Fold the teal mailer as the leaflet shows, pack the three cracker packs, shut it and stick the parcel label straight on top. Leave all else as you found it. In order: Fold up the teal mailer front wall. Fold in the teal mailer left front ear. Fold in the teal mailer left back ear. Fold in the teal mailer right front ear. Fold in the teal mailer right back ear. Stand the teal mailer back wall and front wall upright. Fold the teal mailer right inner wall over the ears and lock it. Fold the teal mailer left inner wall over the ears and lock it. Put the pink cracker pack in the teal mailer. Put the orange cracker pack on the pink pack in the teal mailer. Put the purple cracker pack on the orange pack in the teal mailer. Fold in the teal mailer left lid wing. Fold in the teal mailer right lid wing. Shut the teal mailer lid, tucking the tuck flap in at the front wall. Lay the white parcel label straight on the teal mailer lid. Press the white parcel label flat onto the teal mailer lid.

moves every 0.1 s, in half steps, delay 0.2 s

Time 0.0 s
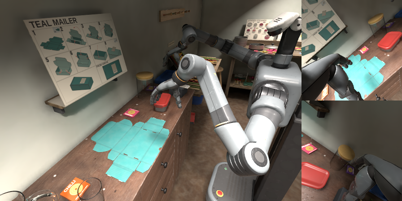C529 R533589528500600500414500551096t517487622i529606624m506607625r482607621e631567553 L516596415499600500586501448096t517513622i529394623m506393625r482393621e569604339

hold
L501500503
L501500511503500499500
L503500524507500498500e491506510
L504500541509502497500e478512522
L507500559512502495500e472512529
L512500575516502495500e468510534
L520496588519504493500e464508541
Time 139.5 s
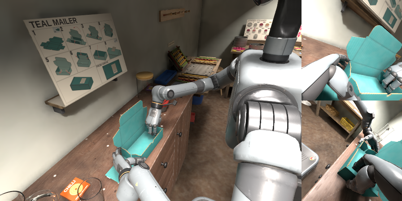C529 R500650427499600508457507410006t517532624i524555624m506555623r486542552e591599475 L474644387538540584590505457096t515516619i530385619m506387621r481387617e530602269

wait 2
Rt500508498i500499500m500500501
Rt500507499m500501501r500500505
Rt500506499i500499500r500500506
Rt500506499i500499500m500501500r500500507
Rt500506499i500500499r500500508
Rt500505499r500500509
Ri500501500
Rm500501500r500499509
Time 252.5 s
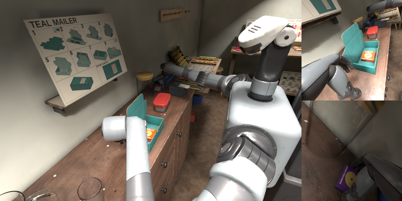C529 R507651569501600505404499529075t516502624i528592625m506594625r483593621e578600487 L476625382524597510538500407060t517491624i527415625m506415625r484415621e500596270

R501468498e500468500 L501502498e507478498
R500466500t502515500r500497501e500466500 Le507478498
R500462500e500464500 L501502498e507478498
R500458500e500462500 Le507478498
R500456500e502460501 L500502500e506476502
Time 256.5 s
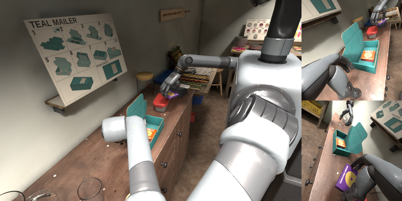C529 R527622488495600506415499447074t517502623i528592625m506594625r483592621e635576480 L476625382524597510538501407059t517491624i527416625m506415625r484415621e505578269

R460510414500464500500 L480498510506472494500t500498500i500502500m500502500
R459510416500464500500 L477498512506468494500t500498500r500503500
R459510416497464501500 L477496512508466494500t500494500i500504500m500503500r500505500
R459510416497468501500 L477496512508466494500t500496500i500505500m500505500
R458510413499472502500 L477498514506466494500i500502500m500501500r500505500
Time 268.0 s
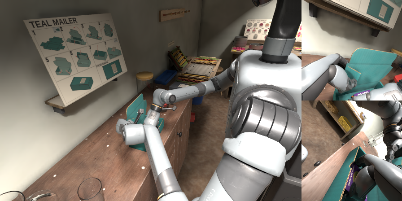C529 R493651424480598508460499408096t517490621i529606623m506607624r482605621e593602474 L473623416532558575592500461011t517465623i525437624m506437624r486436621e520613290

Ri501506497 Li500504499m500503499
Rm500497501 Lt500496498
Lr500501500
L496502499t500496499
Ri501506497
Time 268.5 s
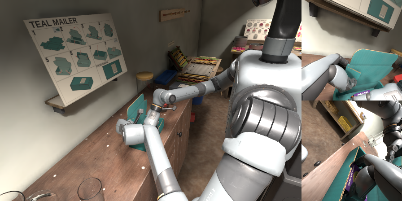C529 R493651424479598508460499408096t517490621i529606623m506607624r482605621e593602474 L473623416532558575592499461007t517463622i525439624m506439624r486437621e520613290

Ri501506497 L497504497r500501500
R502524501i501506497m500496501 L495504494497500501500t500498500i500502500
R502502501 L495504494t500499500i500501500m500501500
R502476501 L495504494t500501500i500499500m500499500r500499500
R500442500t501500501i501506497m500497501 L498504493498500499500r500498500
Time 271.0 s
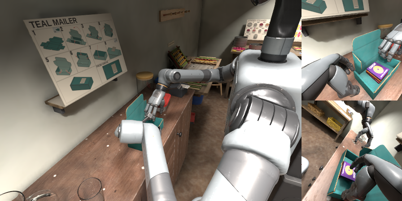C529 R503629440495600500441497419065t517505624i527587625m506587624r484586621e604590482 L478623392526589537573507432045t516484624i526422625m506422625r485422621e511589271

R512496521497508495500t500504500i500495500m500495500r500495500 L524502503488530517500t500502500i500498500m500498500r500498500
R513498519495506494500t500504500i500495500m500495500 L522502511490530520500t500505500i500495500m500495500r500495500
R511498518495506494500t500504500i500495500m500495500r500495500 L520504515491528520500t500502500i500498500m500498500r500498500
R510496520497508497500t500504500i500496500m500496500 L519504521493528523500t500506500i501494500m500494500r499494500
R512496521497508497500t500504500i500495500m500495500r500495500 L519504525495528523500t500502500i500498500m500498500r500498500
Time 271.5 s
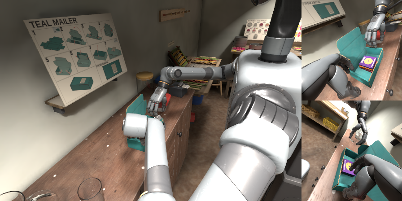C529 R506628445499600496435496424052t517511624i526579625m506579625r485579621e608588483 L485624392517596520550509414054t516489624i527418625m506418625r484418621e505583272

R513496519495508494500t500504500r500496500 L519504527497526524500t500506500i501494500m500494500r499494500
R510496520495508494500t499505500i500496500m500496500r500495500 L519506527496526526500t501503500i500498500m500497500r500498500
R509498526495512494500t499505500i500497500r500497500 L519506527494528525500t501507500i501494500m500492500r499494500
R508498528494514494500t500505500 L517506526495526522500m500493500
R505498518t500502500 L510504516498516512500
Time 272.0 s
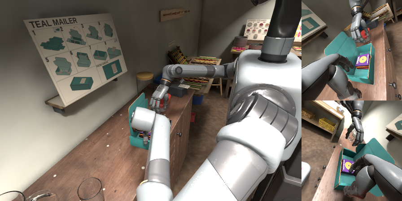C529 R510627450502600492430496429040t517516624i526573625m506573624r485573621e612586483 L489625398498599513524513404067t516495624i527411625m506411625r484411621e501586278

Rt501507499i500496500m500497500 Lm500499500
R500500500t500502500i500500501m500499500 L500498500500500500500m500501500
Rt500504500i500499500m500499500
Rt500499500i500502500m500501500 Lm500501500
Rt500499500m500501500
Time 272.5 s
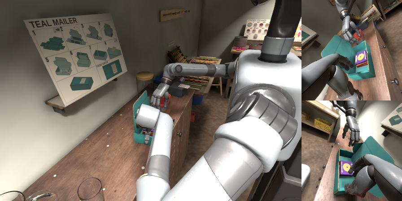C529 R511627454505599489425496434030t517523623i526569625m506570624r485571621e613585483 L491626402489599512510513401077t517500624i528407625m506405625r483407621e499586282

R501500504500502500500 L501500503499502502500t500503500i500497500m500498500r500497500
R500498521495512494500 L505504516498512508500m500497500
R499498542492522491500t500499500m500501500r500501500 L509508532494522511500t500503500i500497500m500496500r500496500
R497500556490530491500 L511512545493526510500t500503500i500496500m500495500r500496500
R496502560488534490500t500499500i500501500m500501500 L508512553493526508500t500503500m500494500
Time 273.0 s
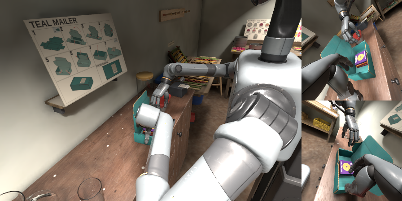C529 R511627456506599488423497437031t517523623i526571625m506571625r485571621e614585483 L492626403487598512506513401081t517502624i528405625m506405625r483405621e498587283

R492500552488534490500 L506512554494526506500t500504500i500496500r500495500
R487498540490532493500 L506510554492526504500i500497500r500495500
R481496528489534496500 L505510552492524504500t500504499i500496500m500497500r499494499
R477496520490534499500 L504512547494522505500r500497500
R476496511490534499500 L504510541495520503500t500503499i500498499m500497500r500497500e482488549
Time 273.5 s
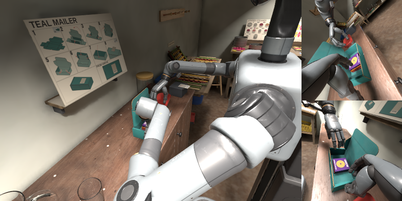C529 R509626468509597477408499460033t517522623i526572625m506572625r485572621e615584484 L494629415482598509483506402091t517507624i528400625m506398625r483400621e490587299

R474496509490536499500 L502506532495516503500e485486541
R473496506491536501500 L501502517
R473496506491534501500 Lt500501500
R474496504489534501500 L500500500
R473494506489536501500
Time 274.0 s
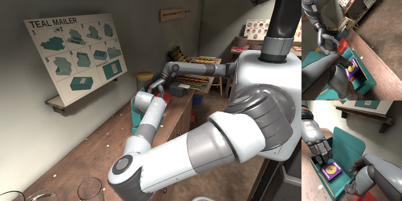C529 R502625473500593464400498495033t517522623i526572625m506572625r485572621e615586483 L495632426480598506465499406096t517511622i528400625m506395625r482394621e486584311

R473496506491534501500 L500500500
R475496507492532500500
R480496504492528500500
R484498503494522500500
R491500501497512501500
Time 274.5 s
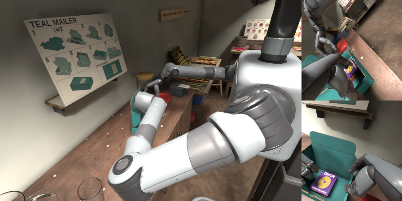C529 R494624474487589457404499527033t517522623i526572625m506572625r485572621e614590481 L495632427480598507466499406096t517512622i528400625m506395625r482394621e486585311

hold
hold
hold
R511502493507496498500 L515492492
R522506484516492497500t500501500i500499500r500499500 L528484484
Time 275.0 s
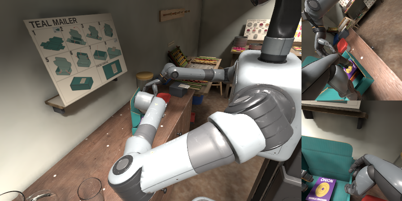C529 R492624474483588456407500537033t517522623i526572625m506572625r485572621e613592480 L495632426480598507466499406096t517512622i528400625m506395625r482394621e486585311

R529508476522490496500m500499500 L526482470501498498500
R532510470526488498500t500501500m500499500r500498500 L516482457
R532514464528488496500t500504500i500497500r500499500 L493484441503496497500
R527516460531488495500t500501500i500498500m500498500r500499500 L474488429503494497500
R521520454531490495500t500503500i500497500m500499500 L461490423503494497500
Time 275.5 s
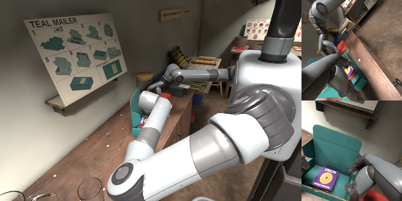C529 R497626470487594469405497530032t517523623i526571625m506571625r485571621e617590480 L500628420481598507467500406096t517512622i528400625m506395625r482394621e487584305

R517522453530494497500t499500500i500499500m500498500r500498500 L458492420502494494500
R513526460525494500500t500501500 L456492419502492494500
R510532469519496500500i500499500m500498500r500498500 L456490421503492497500
R507536479513498500500t501503500i500497500m500499500 L456490421503492497500
R504538489506498500500t500501500i500499500m500499500r500499500 L458490422502494494500
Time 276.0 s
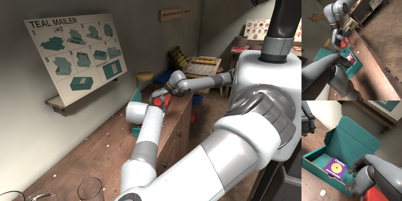C529 R503632459491600497402492520027t517525623i525568625m506569625r485569621e620593478 L489625398484598509473505404096t517512622i528400625m506395625r482394621e493575283

R501536496t500503499i500498499 L459490424502494494500
R500530500t500501500i500498500m500497500r500498500 L460490429503494497500
R501518498500500500500t500502500i500498500m500499500r500497500 L465492437501494498500
Rt501508498i500494499m500498499 L473494452501494498500
Rt500499500i500499500m500499500r500498500 L485496474
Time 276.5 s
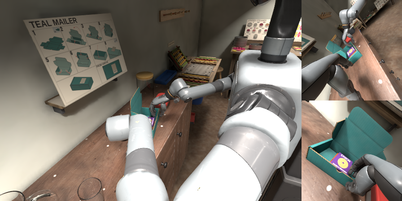C529 R504641457491600501402491519022t517528623i525565624m506567624r486567621e620598474 L478623379487599511478508403096t517512622i528400625m506395625r482394621e502558267

Rt500506499i500496499m500497500
Rt499497502i500502501m500499501
Rt500502500i500498500m500499500r500497500 L500500500
Rt501511497i499493498m500497499
Rt500501500i500499500m500499500
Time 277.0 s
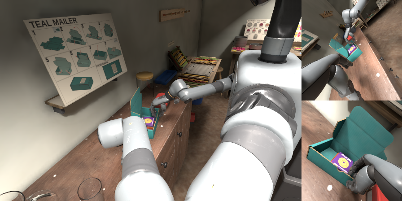C529 R504642457491600501402491519015t517531623i525562624m506564625r486564621e620598474 L475622373488599511481509402096t517512622i528400625m506395625r482394621e505553263

Rt500507498i500497499m500497499
Rt501511497i500495499m500496499r500497500
Rt502521491i499488495m500493497
Rt503521490i499488495m500493497r500496500
Rt502514494i499489496m500496499r500496500
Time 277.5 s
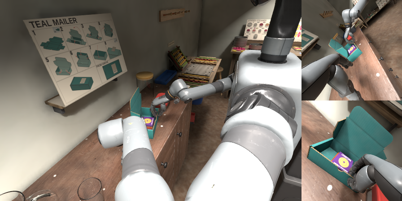C529 R504642457491600502402491519001t517541621i524557623m506560623r486560621e620598474 L475622372488599511481509402096t517512622i528400625m506395625r482394621e505553263

Rt503516493i499487495m500495499r500496499
Rt503518491i499485494m500495498r500495498
Rt504521490i499484493m500494497
Rm500494498
hold
Rt504522489
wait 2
R500500494500502500500
R498498485500504500500
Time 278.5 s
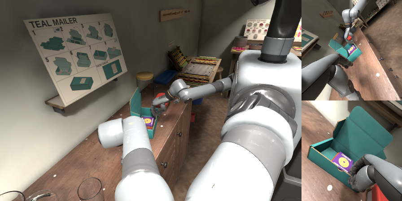C529 R504642457491600501402491519000t517543621i524556623m506557623r486557621e620598474 L475622372488599511481509402096t517512622i528400625m506395625r482394621e505553263

R499498468500506500500
R500500454502510501500
R497500442500512500500
R497500436500514500500
R498500432501514498500
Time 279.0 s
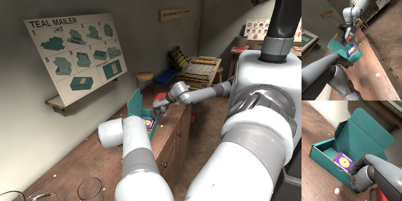C529 R504642449491600502404491525000t517543621i524556623m506557623r487556620e619602471 L475622373488599511481509402096t517512622i528400625m506395625r482394621e505553263

R498500432501512498500
R496500440500512500500
R497500451500510500500
R499500464500508500500
R499500477
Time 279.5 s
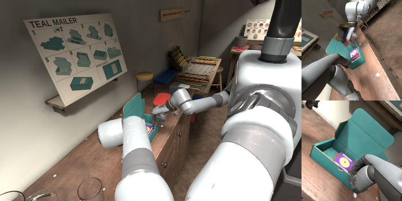C529 R503641432492600503408491537000t517543621i524556623m506556623r487556620e611613461 L475622372488599511481509402096t517512622i528400625m506395625r482394621e505553263

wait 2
R500500500
hold
Rt503517493i499487495m500496498r500499500
Rt501506498i500496498m500499499
Rt500499500i500501500m500501500r500501500
Rt500499500i500501500m500501500r500501500
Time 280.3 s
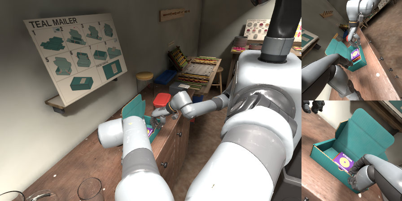C529 R503642428492600504408491539000t517542621i524556624m506557623r487556620e608616457 L475622372488599511481509402096t517512622i528400625m506395625r482394621e505553263

Rt500498500i500502500m500502500r500502500
Rt500498500i500502500m500502500r500503500
Rt500498500i500502500m500503500
Rm500501500
Rt500494501i500503500m500503500r500504500
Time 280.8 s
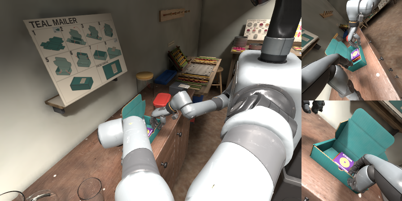C529 R503642428492600504408491539003t517539621i525559624m506559623r486559621e608616457 L475622372488599511481509402096t517512622i528400625m506395625r482394621e505553263

Rt500490502i501506501m500506501r499507500
Rt500490502
Rt500493501m500504501
Ri500502500
Rt500498500
R502496501t500497500i500502500m500502500r500502500 L503500503
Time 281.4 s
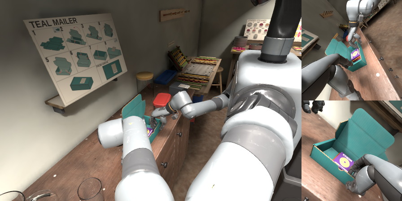C529 R503642428492600504408491539019t517530623i525566625m506566624r486566621e608616457 L475622372488599511481509402096t517512622i528400625m506395625r482394621e505553263

R503478505498500499500 L510504520499506502500
R505460512496500501500t500497500i500503500m500503500r500503500 L521508538497510501500
R509450530491500501500e512482521 L528510557497514503500e466540533
R518450550485498502500t500498500i500502500m500502500r500502500e533474529 L535510570496516505500
R522456570478498504500e556468528 L539510577496518505500
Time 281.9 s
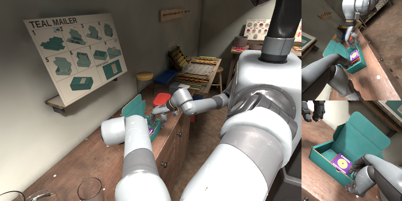C529 R504637429492600502408491539026t517525623i525568625m506568624r485569621e608615458 L477623376488599511477508403096t517512622i528400625m506395625r482394621e503557266

R524464585471498506500t500498500i500501500m500502500r500501500 L542512580496516505500
R516472595470500507500i500501500 L539512582498514506500
R504480600472502508500i500502500r500501500 L535512580498512506500
R484486598475504507500i500501500 L532514579499510504500
R467490590475506505500 L527514580499506504500
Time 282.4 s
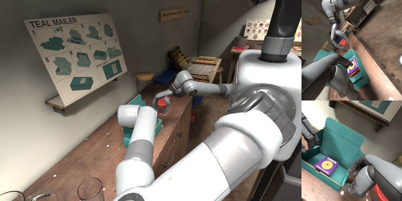C529 R508627445489598483408496539031t517523623i526570625m506571624r485571621e622607465 L486626395485598510464504407096t517512622i528400625m506395625r482394621e492571282

R451494575479506506500 L517514579499504504500
R440496559484506505500 L508514576499504502500
R439498540488504505500 L499514565
R446500525492502504500 L493512548500500500500
R467500511497500503500 L494508525
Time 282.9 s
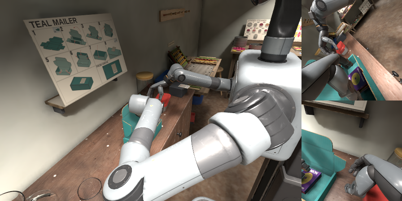C529 R500623468482591462410500543033t517522623i526572625m506572624r485572621e617604469 L493629416482598509457500410096t517512622i528400625m506395625r482394621e486581303

R489500501
hold
hold
L501520498499500502500
R496500499 L499542497
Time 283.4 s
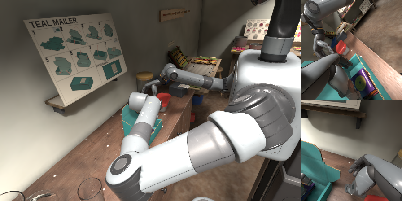C529 R490623473480588458410500544033t517522623i526572625m506572624r485572621e609604471 L492631425482598509457500410096t517512622i528400625m506395625r482394621e486583310

R479500500497500501500 L499552497501502503500
R461500498497502503500 L499554497
R451502491495502503500 L498550499500500500500
R450504480493500502500t500499501 L501544498
R458504472494500505500t500500501i500499500 L500534500
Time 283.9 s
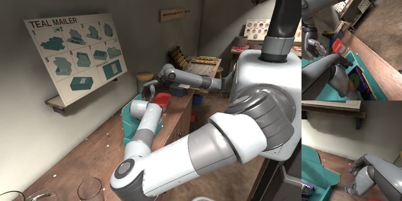C529 R486623473478588457410500544033t517522623i526572625m506572624r485572621e606605471 L492641425481598509456500410096t517512622i528400625m506395625r482394621e488587310

R475504467497500503500 L501526498
R499502470497500501500t500501500 L501522498i500495499
R520502477497502501500 L503524499i501495498
R531502481495502503500t501499500 Li501494498
R535502482490500505500t501497500i500502500m500501500r500501500 L503522499
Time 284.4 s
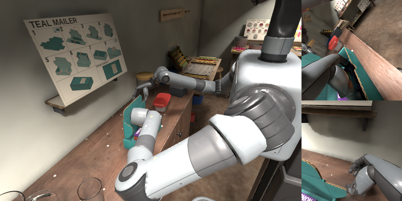C529 R477624466477585453410500544032t516523624i526571625m506572624r485572621e598607469 L492649425481598509457500410096t516513622i528400625m506395625r482394621e490590311

R530506478481500509500
R524506472473500512500t501496500 L500518500
R515504467473500512500
R506504462476500511500t501497500r500498500 Lm500499500
R496504461480500510500t502496501i500498500m500498500
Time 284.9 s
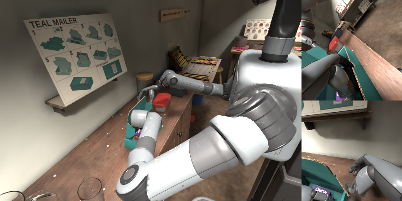C529 R486624458471576442410500545031t516525623i526573625m506572625r485573621e609611464 L492650425482598512456503410096t517512622i529394624m506395625r482394621e490591310

R487506467483500507500t502499501i500497500m500497500 Li500499500
R484508476488500505500t501501500i500498500m500499500r500497500
R484506484491500503500t501511498i500494499m500498499r500495500 Lt501499501m500498500
R487504489493500502500t502519495i499490497m500495498
R490502493495500503500t502512498i500494499m500497499r500497500 Li500501500
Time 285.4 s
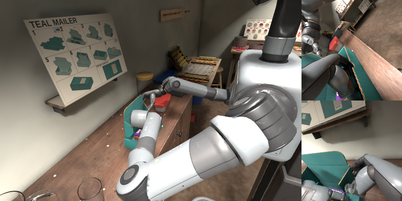C529 R485625449465563431411500545030t516523623i526570625m506570625r485570621e611615458 L492650425482598512456503410096t517512622i529394623m506395625r482394621e490591310

R490502497t501504500i500498500m500498500r500497500
R492500498497500501500i500497500m500499501r500496500
R492498498497500501500t500502500i500496499m500498500 Lt501498501m500501500
R492498498497500501500t501506498i500496499m500497499r500499500 Li500502501
R492498498497500501500t502508498i500496500m500497500r500499500
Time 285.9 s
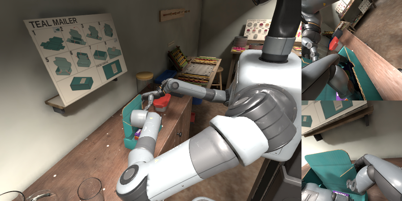C529 R483625447464560428410500544015t517534622i525565624m506567623r486565621e609616456 L492650425482598512456503410096t517512622i529394623m506393625r482394621e490591310

R494498500497500501500t502509498i500496500m500497500r500498500
R496500501t502508498i500495499m500497500 Li500503500
Rt502508498i500494498m500496499r500498499
Rt501508498i499493498r500498499 Lt500498501
Rm500497499 L499518497i499505502
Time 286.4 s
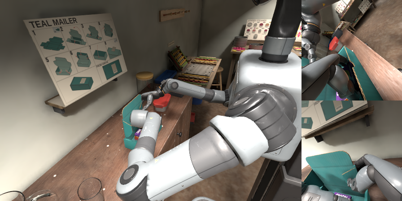C529 R481624446464558427410500544006t517539621i525561624m506563623r486562621e608616456 L492650425482598512456503410096t517512622i529394623m506394625r482394621e490591310

Rt501509497i499493498 Li499507503
Rt502512495i499491497m500496499 Li499510503
Rt502513495 Li499512503
Ri499490497m500495499 Li499513503
Rt502513495 Li499513503
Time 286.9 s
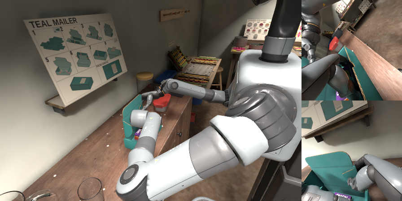C529 R481624446463558427410500544002t517541621i525559623m506560623r486561620e608616456 L492650425482598512456503410096t517511622i529394623m506394625r482394621e490591310

Rt502514495 Li499515503
Rt502514494i499489496m500495498 Lt500499500i498515504
Rt502515494 Li498515504
Li499514503
hold
hold
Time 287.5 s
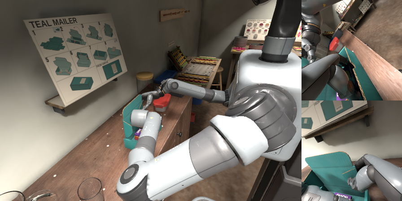C529 R481624446463558427410499544002t517541621i525559624m506560624r486561620e608616456 L493650426483598513456504410096t517511623i529397624m506394625r482394621e490591310

Lt500501500
R497502503
R495504503
hold
hold
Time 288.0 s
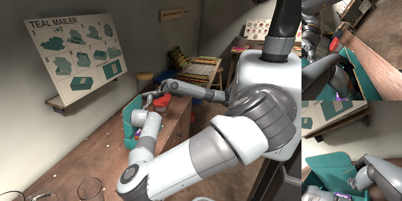C529 R481624446463558427410500544002t517541621i525559624m506560624r486561620e608616456 L493650426483598513456504410096t517512622i529398624m506394625r482394621e490591310

Rt502518492i499487495m500493497r500498500
Rt503521490i499486494
Rt503523489i499484494m500492497r500498499 L495506494
Rr500497499 L495484494t500499500
L495454496
Rr500498500 L498426499497498501500t501500500e480464498
L503420499500494500500t500499500i501492499m500502500r500502500
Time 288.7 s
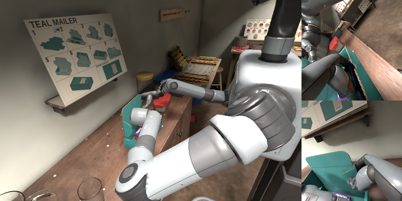C529 R481624446463557427410499544001t517541621i525558624m506559624r486560620e608616456 L492649425482598511457502410095t517512622i528406626m506394625r482394621e490590310

R502504501 L504430495501490496500t500500501i501487498m500501500r500501500
L506446489502484492500t500498501m500502500r500502500
L505460483506476489500
L508470482508472488500t500496501m500501500r500503500
L509476480508470488500t500492502i500501500m500501500
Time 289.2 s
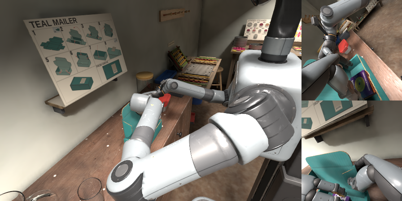C529 R481624446463557427410499544001t517541621i525558624m506559624r486560620e608616456 L493630423483598510464503407096t517511623i528400625m506396625r482396621e487583307

L509478480508470488500t499498500i500500499m500502500
L507478479508468488500t500497501i500501500r500502500
L507478477507468485500t500490502i500503501m500504501r500504500
L509478478507470485500t500499500i500499498m500505500
L509478480508470488500m500505500r500504500
